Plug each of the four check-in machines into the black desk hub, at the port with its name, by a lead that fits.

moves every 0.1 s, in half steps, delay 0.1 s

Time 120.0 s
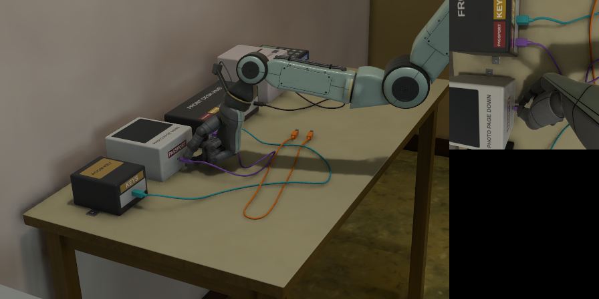C525 R472693652415542468534590529000t528558643i528579651m507549577r487545571e594647635

Rt501493502i500502500
Rt499507498i500498500
R502500499t498512496
Rt499509497
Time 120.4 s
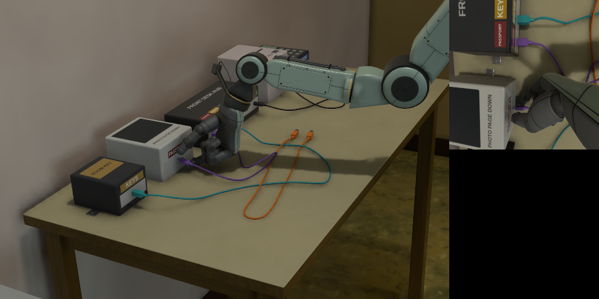C525 R471693652415542468533590529005t530542649i528583651m507549577r487545571e594646635

Rt499505498
Ri500499500
hold
hold
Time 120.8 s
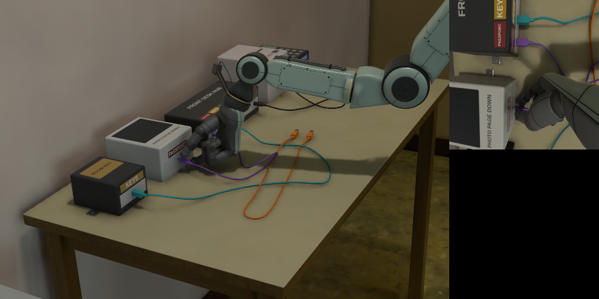C525 R471693652415542468533590529000t528551646i528581651m507549577r487545571e594647635

R500500494512500492500
R503500489523500485500
R502498487526502482500
R502500487526502482500
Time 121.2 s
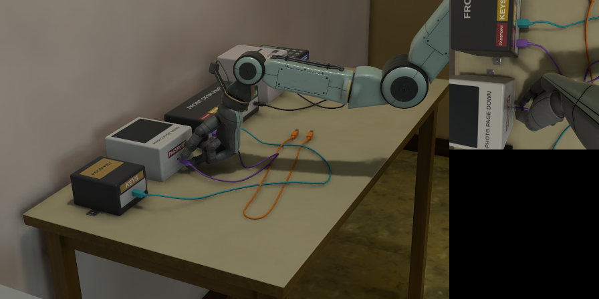C525 R472693651418549471538585537000t528552645i528581651m507549577r487545571e592646633

R502500487528502481500t499498502i500501500
R502500487527502480500i500501499
R502500485525502480500t498497502
R500500487525502485500
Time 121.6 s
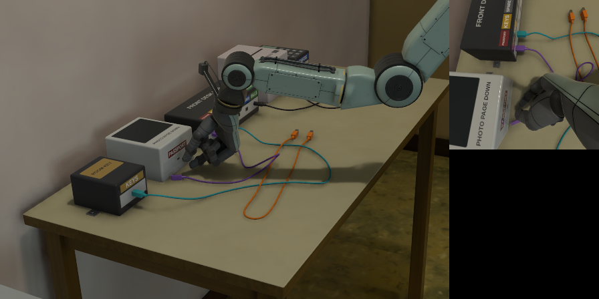C525 R473694649426566484550569552000t528550647i528581651m507549577r487545571e587643628

R502500493516502491500t499499501
R501500498t499499501
hold
hold
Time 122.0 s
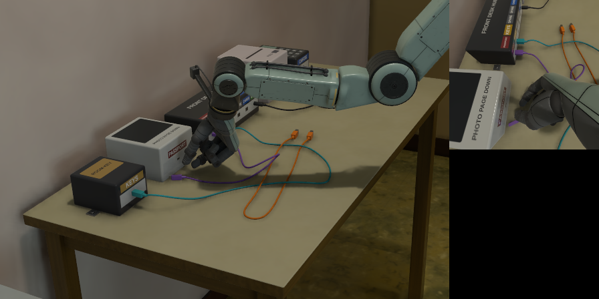C525 R473695648431572493556558559000t526548648i528581650m507549577r487545571e583640625

Rt502511496i500492500
hold
Ri500492500
hold
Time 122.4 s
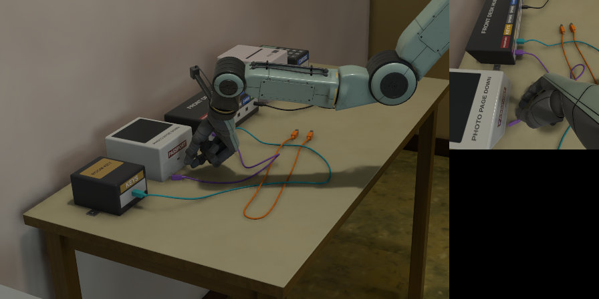C525 R473695648431572493556559559000t527556646i528576650m507549577r487545571e583640625

Rt500502499
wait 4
Rt498492503i499508500
hold
Ri500508499
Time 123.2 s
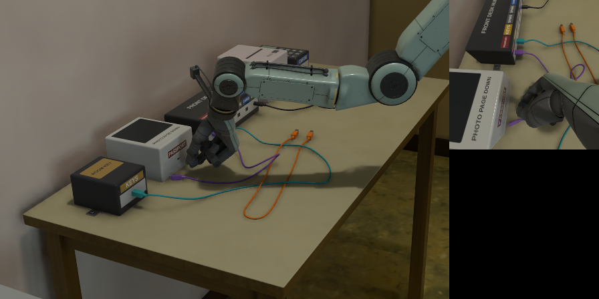C525 R473695648431572493556559559000t527555646i527577651m507549577r487545571e583640625

Rt500498501i500507500
hold
Ri500504500
hold
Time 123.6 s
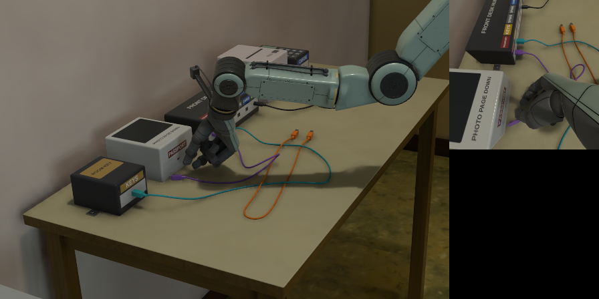C525 R473695648431572493556559559000t526550648i527585650m507549577r487545571e583640625

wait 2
R502500499
hold
R501500498
hold
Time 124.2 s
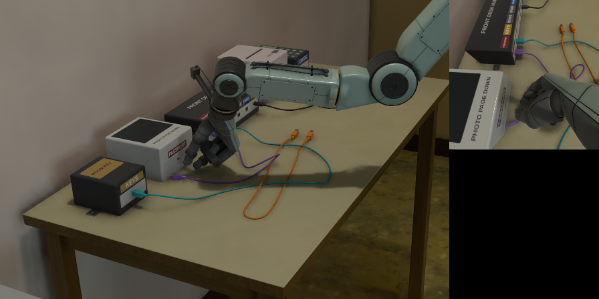C525 R474695648431572493556559559000t526551648i527587650m507549577r487545571e583640625

hold
hold
Rt501509496i500491500
hold
Rt501507497i500491500
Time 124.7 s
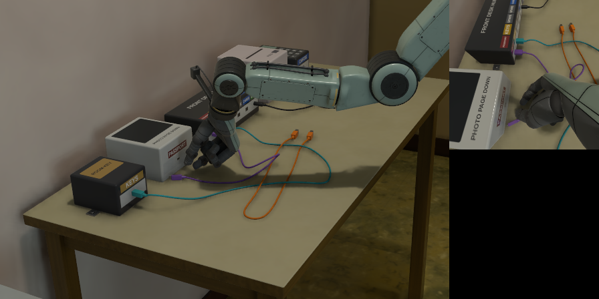C525 R474695647431572493556559559000t527555646i527582650m507549577r487545571e583640625

hold
hold
hold
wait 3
R512478492501498498500
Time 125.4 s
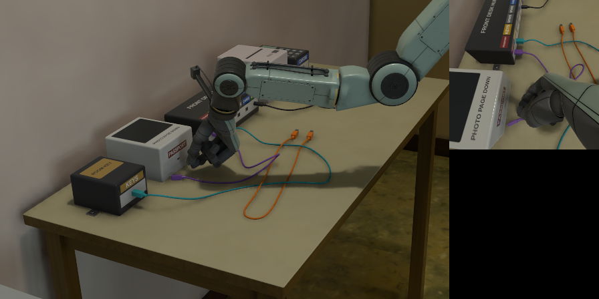C525 R474695647431572493556559559000t527559644i527576650m507549577r487545571e583640625

R525456485503496497500
R534446473509490495500
R540442465514482492500
R546444464516480489500
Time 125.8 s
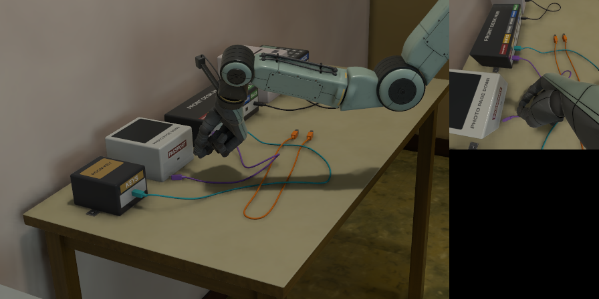C525 R481684642435576492553552567000t527559644i527576650m507549577r487545571e588644622

R548448465514482490500
R543456469512486492500
R536462473510488493500
R527472480508490493500
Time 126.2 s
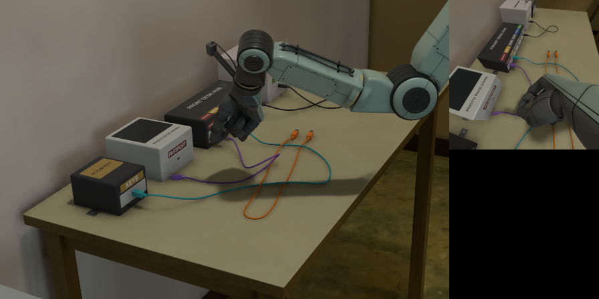C525 R491674635441580493548542577000t527559644i527576650m507549577r487545571e593647618

R519480486507492496500
R510490493
hold
R500500500
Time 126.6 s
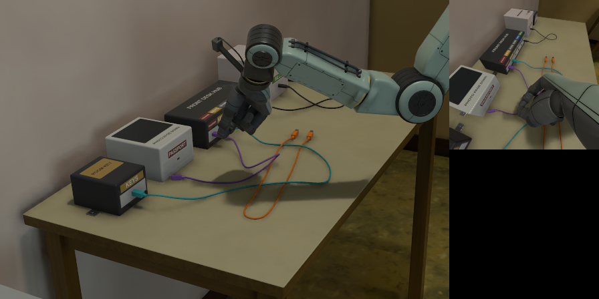C525 R493671633443582493546539580000t527559644i527576650m507549577r487545571e594648616

hold
Rt497478504i494522500m501504513r500502507
Rt493450505i494526501
Rt493449504i494526500
Rt496463501i497520499r500502504
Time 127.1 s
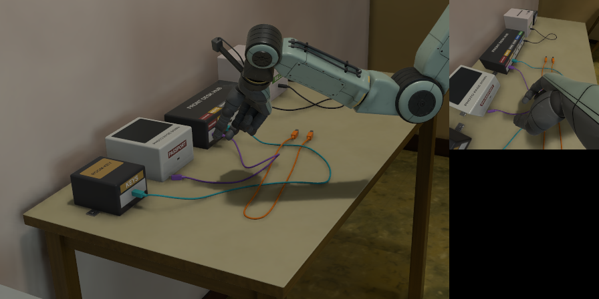C525 R493671633443582493546539580040t521518650i521601651m508552589r487547577e594647616

Rt498477499i498514499
Rt500485499i499514499
Rt500487498
Rt500491498i500506499
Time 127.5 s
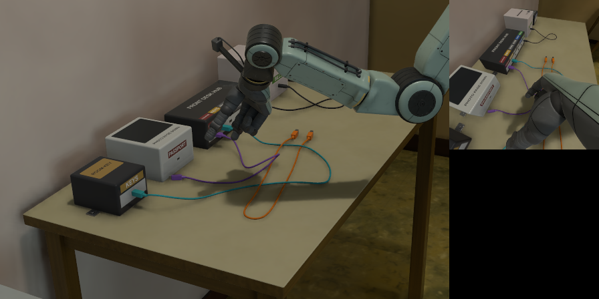C525 R493671633443582493546539580072t520495649i519619650m508553590r487548580e594647616

Rt500494499i500505499
hold
hold
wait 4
R487516500508490491500t500506501i500497501
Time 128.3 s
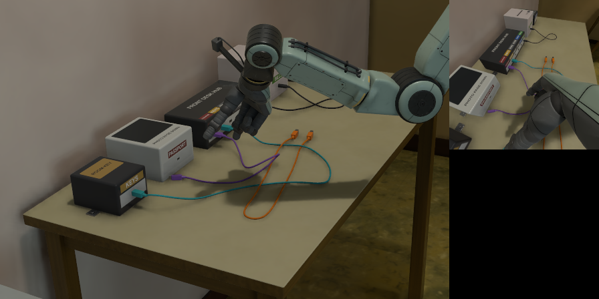C525 R493671633443582493546539580082t520487648i519624649m508553590r487549580e594647616

R475534501516478485500t500510501i500494501
R471540500520476482500t500512501i500491501
R477540494521476479500t500511500i500490500
R493542481521476479500t500511500i500490500
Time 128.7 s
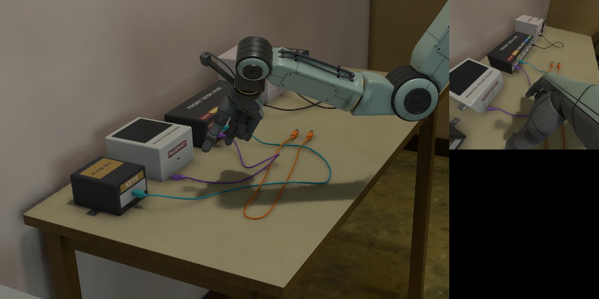C525 R489678633452588495538526588069t520497649i520617650m508553590r487549580e591645615

R501546475522478481500t500511500i500490500
R482542495518476482500t500510496i500490498
R452532520515474485500t500511489i500489492
R433524542509474489500t501510484i501490486
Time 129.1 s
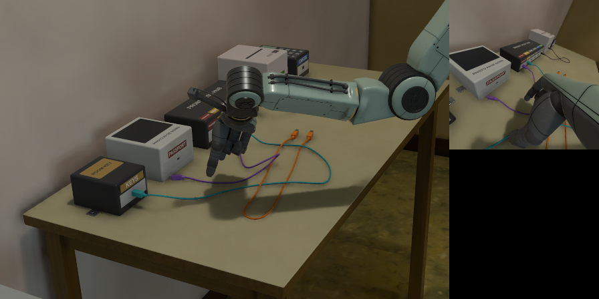C525 R487688630467594501524507597048t520510648i520603650m508553590r487549580e587643612

R431522556506476492500t501506486i502491483
R442522552503482495500t501506490i502492488
R458526541501486498500t501507495i502491494
R476528526500492500500t501510498i502490499
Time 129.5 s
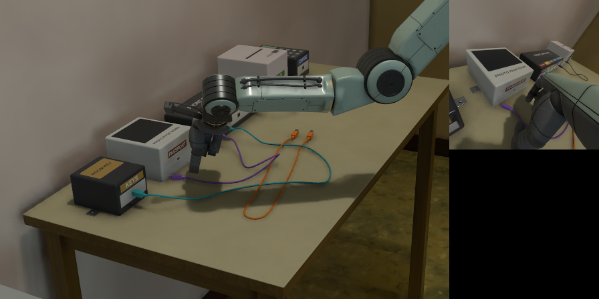C525 R473694642475597501505500600029t522523630i522588631m508553590r487549580e575633617

R489526514501496502500t500509499i501489500
R497516505i500495500
Rt500504500i500495500
R500500500t500505500
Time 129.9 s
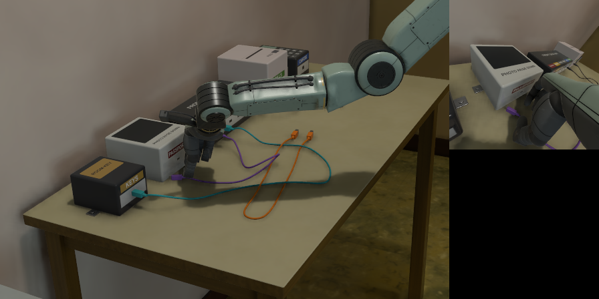C525 R470699644475597501502500600014t522533629i523578630m508553590r487549580e574632617

Rt501498499i501497499m500500499
Rt501506497i502490496m500500497r500500497
Rt500499500i500499500m500499500r500499500
Rt500502501m500500501r500500501
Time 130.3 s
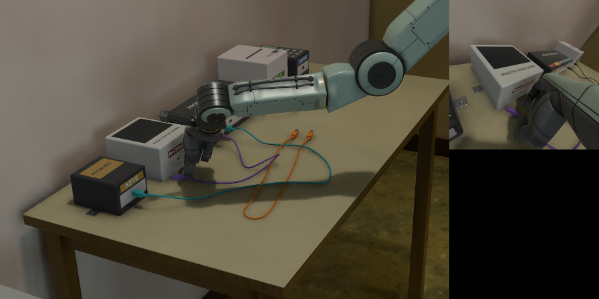C525 R470699645474597501502500600009t522535628i524573629m508553589r487549579e574632617

Rt500500501i499501501m500500501r500500501
R503500497t501508497i501492497m500500497r500501498 B501500498
R508500493t500502500i500501501m500500501r500501500 B504500495
R512500492500498500500m500500501r500500501 B507500492
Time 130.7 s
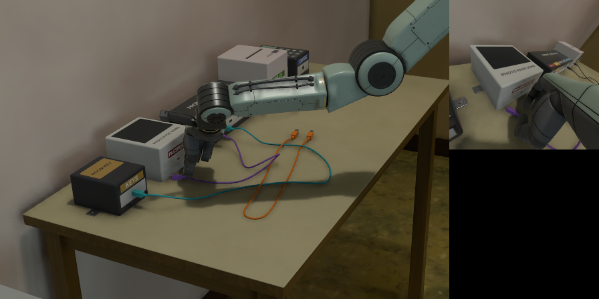C525 R471699645474597501503500600004t523538628i524571629m508552589r487548579e574632618

R514500490i499506502 B509500490
R518502482499498498500 B510500487
R524502476499496498500 B512500485
R525498472500494500500 B514500483
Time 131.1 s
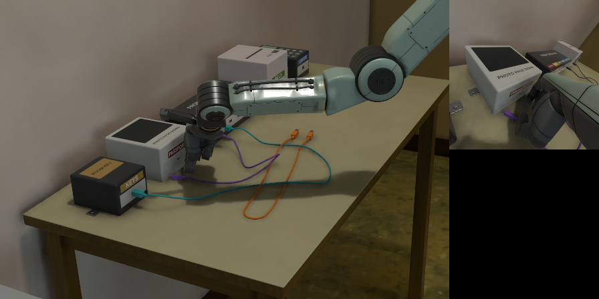C525 R471699647475597501504500600006t522539629i524574631m508552589r487549580e574636619

R525500466500494500500 B515500483
R522502462500494500500 B514500482
R524502460500494500500 B514500482
R526500459500494500500 B514500483
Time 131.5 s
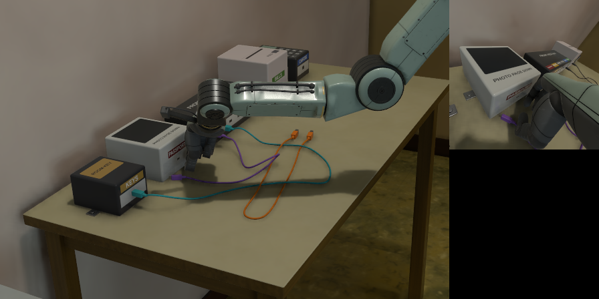C525 R471699650475597501505500600006t522539629i524575631m508552589r487548580e575642621

R522500460500494500500 B513500485
R518500461500494500500 B512500486
R514500463499494498500 B510500488
R509500468 B508500491
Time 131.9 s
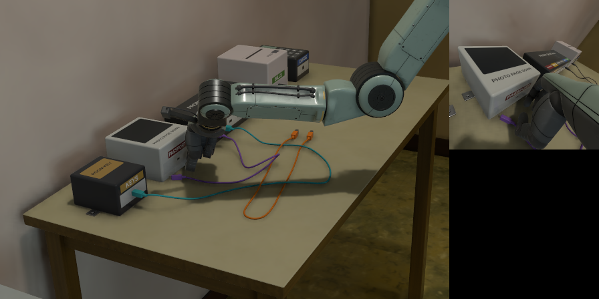C525 R472699650474597502505500600006t522539629i524575631m508552589r487548580e575646622

R507500473500496500500 B505500494
R503500476
R501498481500496500500
R498498486
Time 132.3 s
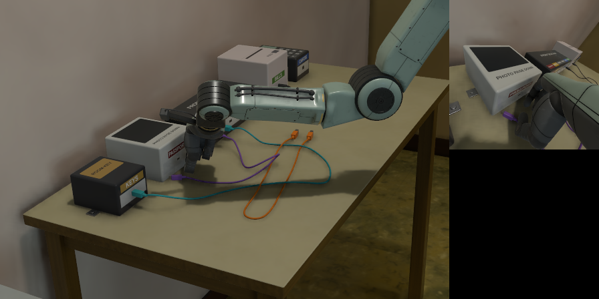C525 R471699647475597502504500600006t522539629i524575631m508552589r487548580e575647621

R497500490
R499500496
hold
hold
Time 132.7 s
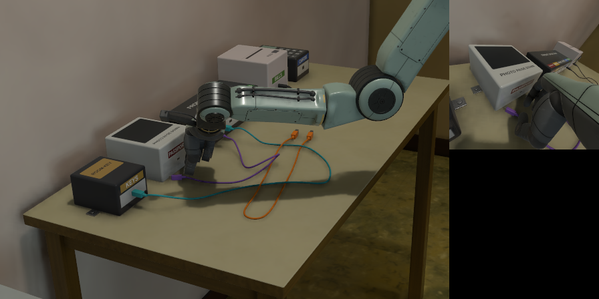C525 R471699645475597501503500600006t522539629i524575631m508552589r487548580e575647620

R498502499500512500500
R493504496500524500500
R488504495500528500500
R489506497500528500500
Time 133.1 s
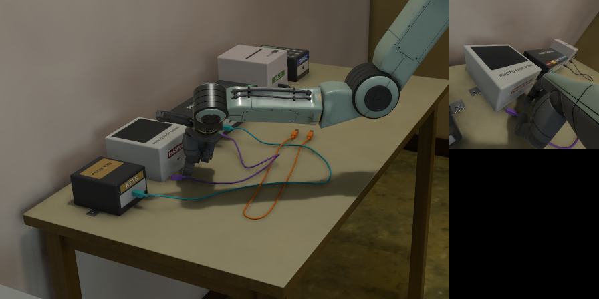C525 R470699644475597504514500599006t522539629i524575631m508552589r487548580e568643619

R491506496500528500500
R491504496500526500500
R491504496498526501500
R491506496498526501500
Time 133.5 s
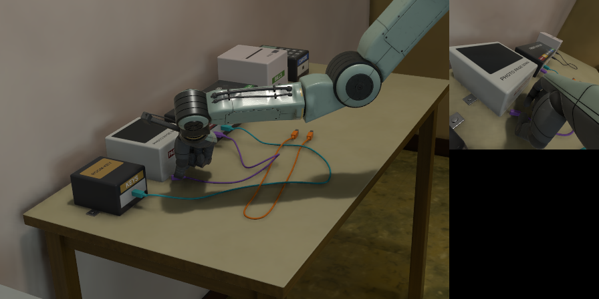C525 R468701644476597509533499595006t522539629i524575631m508552589r487548580e561636617

R493512498500516500500
R498516501
R503514503
R502506506
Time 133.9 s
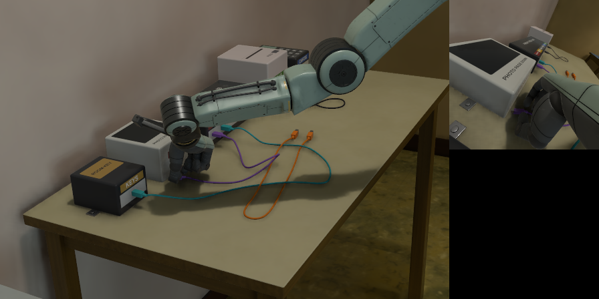C525 R467704644477597511544500590006t522539629i524575631m508552589r487548580e553629617

R500500508
R499498511
R501496510
R501494510
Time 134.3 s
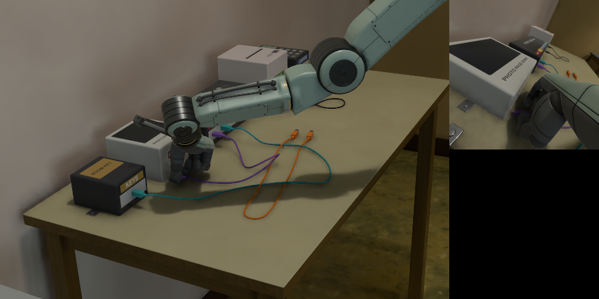C525 R467704646477597511544500590006t522539629i524575631m508552589r487548580e554630618

R500488508
R503484503
R514482498
R525480493
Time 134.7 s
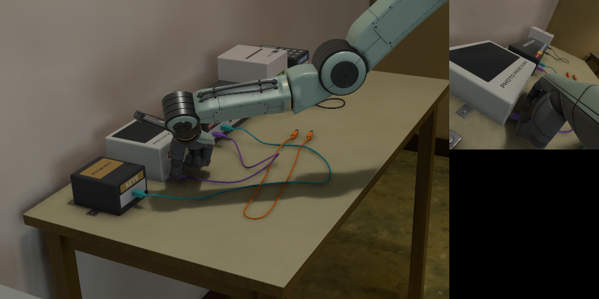C525 R467701647477597511544500590006t522539629i524575631m508552589r487548580e556632618

R519488494
R506496498
hold
hold
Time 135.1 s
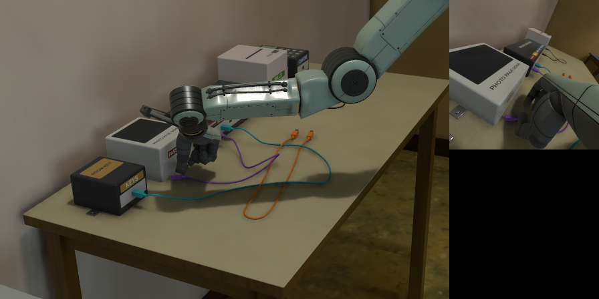C525 R471699646477597511544500590006t522539629i524575631m508552589r487548580e559635618

hold
R490506495500506500500
R478516490500510500500
R476520490500508500500
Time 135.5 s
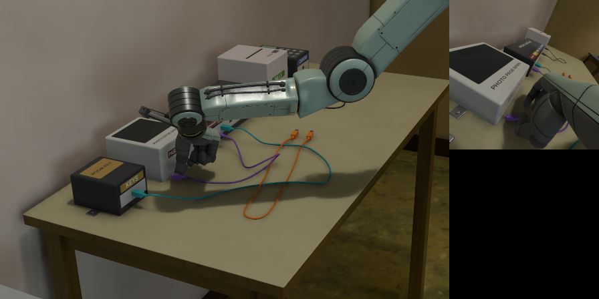C525 R470700646477597512546500589006t522539629i524575631m508552589r487548580e557633618

R488522495500504500500
R498518501
R503510503
R502502506
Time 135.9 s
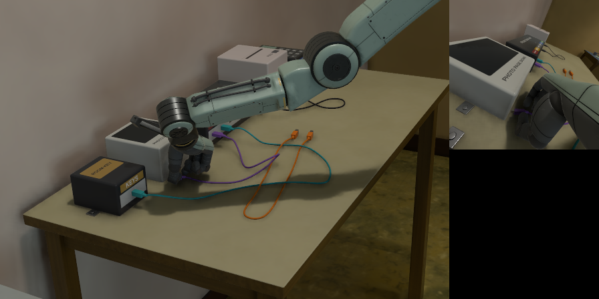C525 R467704645478597513549500587006t522539629i524575631m508552589r487548580e550626617

R501502510
R500500513
R500498513
R501496512
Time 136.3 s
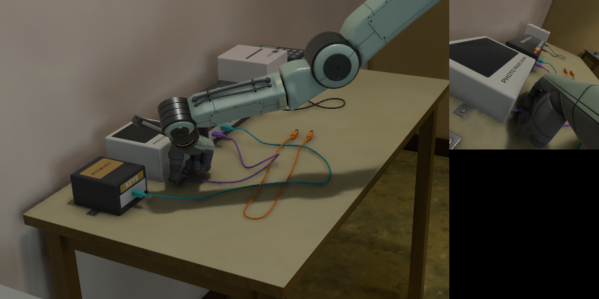C525 R467705647477597513549500587006t522539629i524575631m508552589r487548580e551626618

R503496510
R502494506
R501488502
R505482496
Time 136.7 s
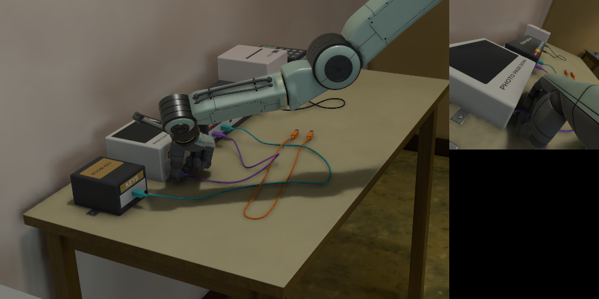C525 R467704649477597513549500587006t522538629i524575631m508552589r487548580e552628619

R517478487
R522478483
R516488489
hold
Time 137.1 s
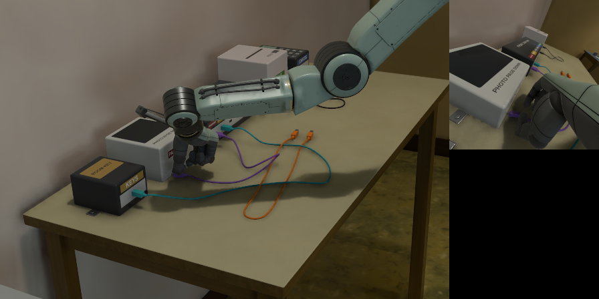C525 R470699646477597513549500587006t522538629i524575631m508552589r487548580e557632618

hold
hold
hold
R495502510
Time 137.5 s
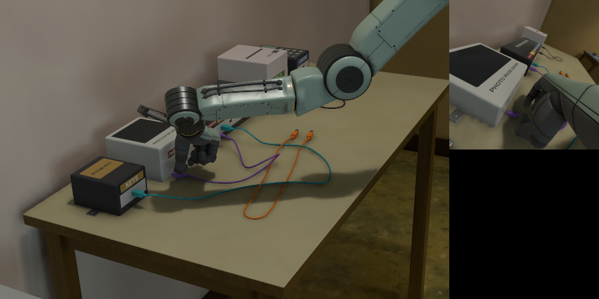C525 R471699646477597513549500587006t522538629i524575631m508552589r487548580e557633618

R490506522500502500500
R486506525
R488508522500502500500
R493508512
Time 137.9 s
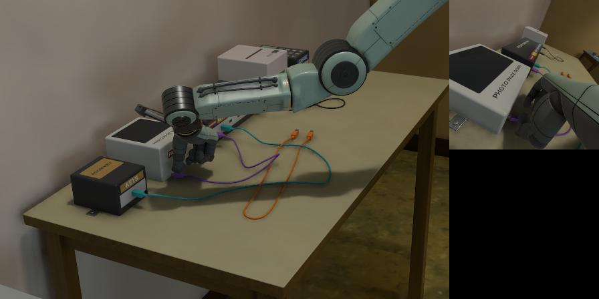C525 R468700650478597513550500587006t522538629i524575631m508552589r487548580e553629620

R499510502
R500510500
R499506498
R498502494
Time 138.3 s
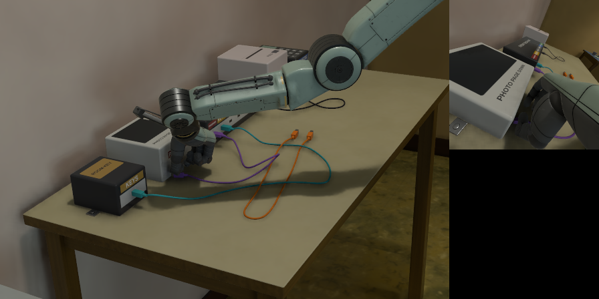C525 R468702651478597513550500586006t522539629i524575631m508552589r487548580e552628620

R499502490
R499502488t500499500
R499502488
R499500488
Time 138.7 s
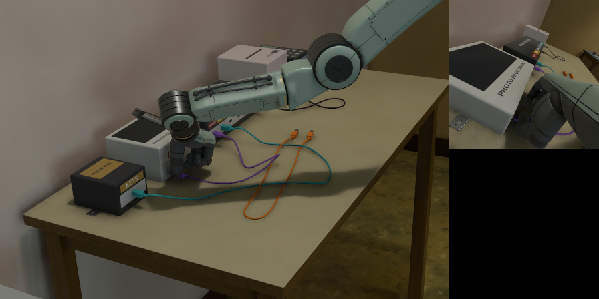C525 R467702650477597513550500586005t523539628i524575631m508552589r487548580e552628619

R499498490t499499501
R507492488
R515488485
R520486484
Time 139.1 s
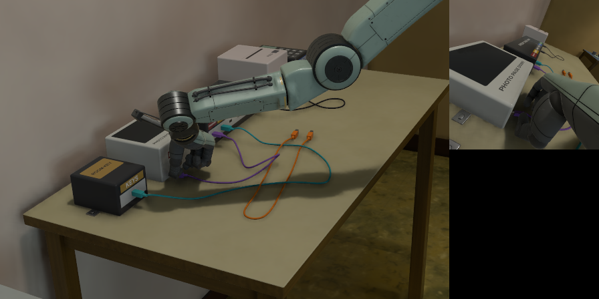C525 R468702647477597513550500587007t522538629i524575631m508552589r487548580e552628618

R519484486
R510490491t501500500
hold
hold
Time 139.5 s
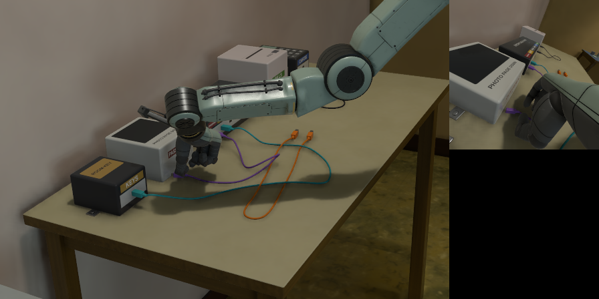C525 R471699644477597513550500586007t522538629i524575631m508552589r487548580e557633617

hold
R494504514
R486506529
R483508534
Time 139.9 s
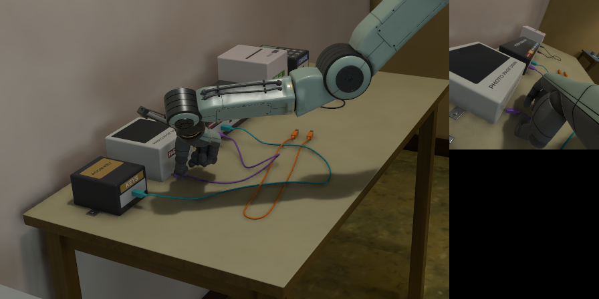C525 R470699646477597513550500586007t523538629i524575631m508552589r487548580e555631618

R485508534
R491510519
R497512505
R500508500
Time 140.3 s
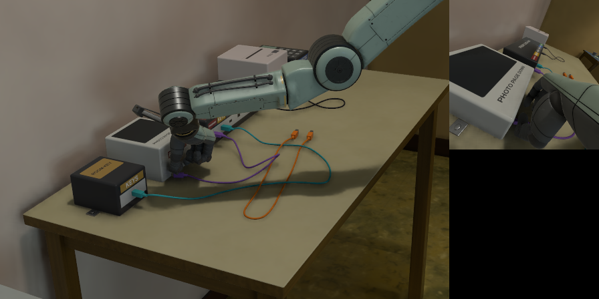C525 R468701651478597513550500586007t523538629i524575631m508552589r487548580e552628620

R500506500
hold
hold
R503504503t499500501
